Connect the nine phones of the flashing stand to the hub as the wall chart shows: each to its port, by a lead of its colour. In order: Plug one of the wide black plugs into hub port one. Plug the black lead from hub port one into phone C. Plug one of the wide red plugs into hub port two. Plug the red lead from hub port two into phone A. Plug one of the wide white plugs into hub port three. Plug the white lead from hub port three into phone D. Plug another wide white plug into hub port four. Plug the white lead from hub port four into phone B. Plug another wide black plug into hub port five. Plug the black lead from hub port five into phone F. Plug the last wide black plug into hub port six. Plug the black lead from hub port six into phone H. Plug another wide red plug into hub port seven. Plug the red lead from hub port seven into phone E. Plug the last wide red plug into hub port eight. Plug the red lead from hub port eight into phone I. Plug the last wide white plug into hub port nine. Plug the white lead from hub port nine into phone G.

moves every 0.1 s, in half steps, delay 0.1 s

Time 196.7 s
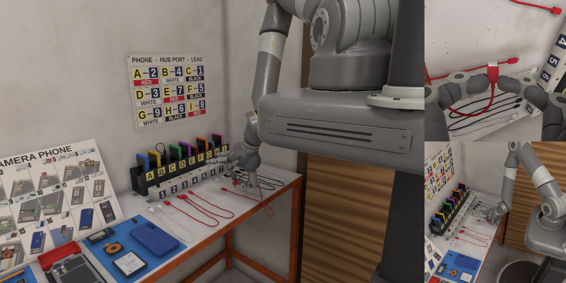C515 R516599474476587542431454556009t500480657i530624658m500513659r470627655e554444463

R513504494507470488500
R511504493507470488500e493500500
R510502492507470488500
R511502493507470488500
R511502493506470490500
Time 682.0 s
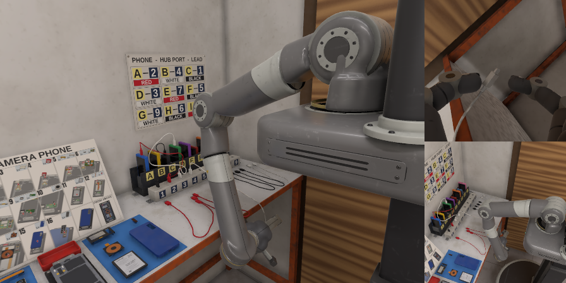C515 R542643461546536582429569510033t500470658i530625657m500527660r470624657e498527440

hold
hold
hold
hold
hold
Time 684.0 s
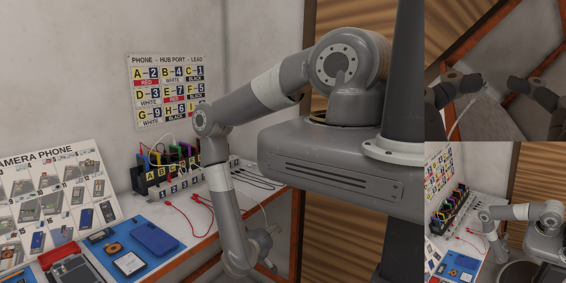C515 R542649458545535582428569510028t500473657i530625657m500524659r470624658e496534438

R488484462498498503500t500500501i500502498m500503502r500503498
R498482473494492506500e490486497
R508482484489484510500e499480509
R515484495487480513500e502476515
R519484500484478516500e508476519
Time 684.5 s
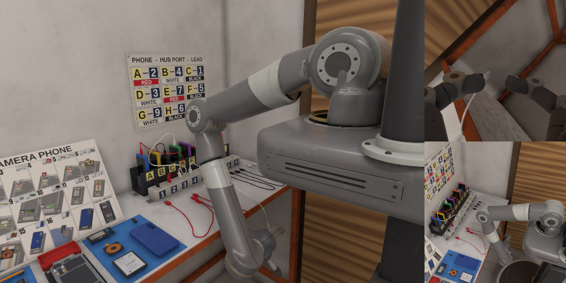C515 R541644450538542583424565502025t500475657i530625657m500523660r470624658e493530436

R521484501484476516500e509478520
R522484502484476516500e512484519
R521484503485476517500t500499500e511490516
R520484502485474517500e513494517
R520484502484474516500
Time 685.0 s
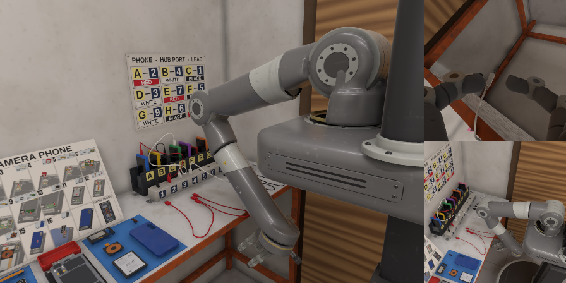C515 R546640450511558581418551474026t500474658i530625657m500524660r470624658e495524441

R516486505484476516500
R508488510482476517500
R506490513483476517500
R503492514484476516500
R503494514484476516500
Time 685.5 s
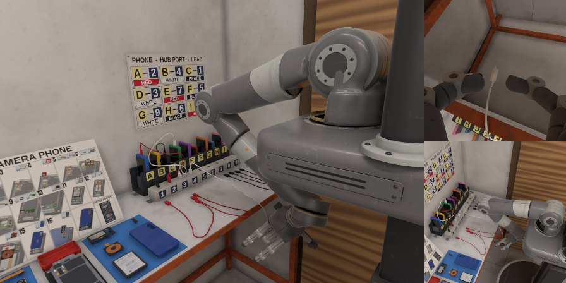C515 R549637452482570569420531448027t500474657i530625657m500524660r470624658e500523446

R501494514485476517500
R501492514485474517500
R502492515484476516500
R501494514485478517500
R501496510490482513500
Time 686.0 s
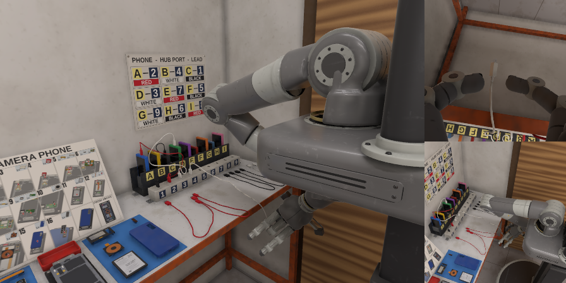C515 R548635455457575550432509427027t500474657i530625657m500524660r470624658e505524449

R502498508493488508500
R500498504495494504500
hold
hold
R497504501501506498500
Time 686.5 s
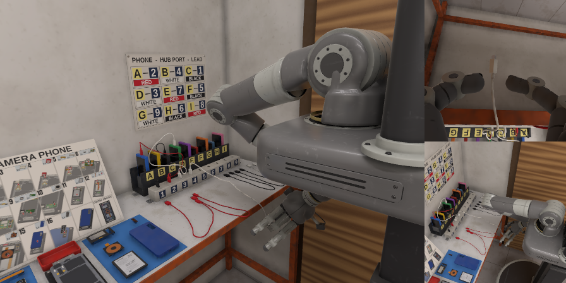C515 R548634456447574540439500421027t500474657i530625657m500524660r470624658e508525452

R493508503499512497500
R488514504497520493500
R484518507498528492500
R481518508498530492500
R483518509498528492500
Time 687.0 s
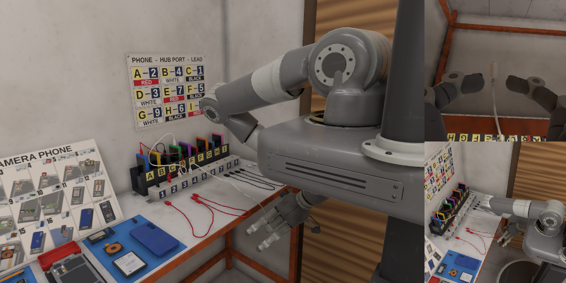C515 R546637458456577547428501431027t500474657i530625657m500524660r470624658e502523448

R483512513500520493500
R485506517500512496500
R489502514
R494500510
hold
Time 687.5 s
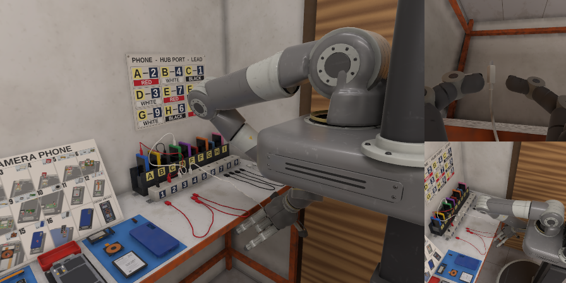C515 R542640461468579553418504443027t500474657i530625657m500524660r470624658e495518443

hold
hold
R504500498498502496500
R506498494492502493500
R506496494490500489500
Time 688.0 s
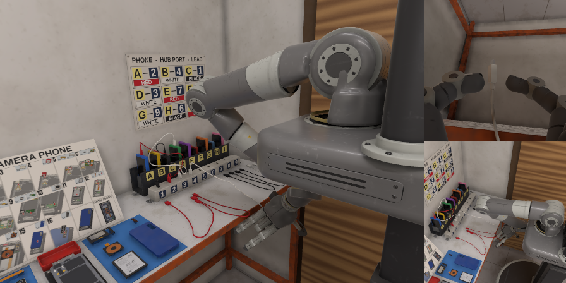C515 R542640462470580552417505444027t500474657i530625657m500524660r470624658e494517442

R507496497491502488500
R503496499493502491500
R499498502496502495500
hold
R500500500498500499500
